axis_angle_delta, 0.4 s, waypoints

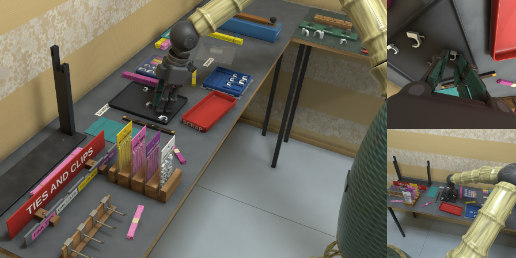R 770 -165 31, 18 17 -97, -67 75 0, 23. Base. Camera 343 949 841, 22 -77 -60, -94 -33 8

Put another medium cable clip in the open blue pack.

position: -1.1 -1.6 4.4; rotation: 0.00 0.22 -0.98 16.5; gripper: 1.7
base: 0.0 0.0 0.0
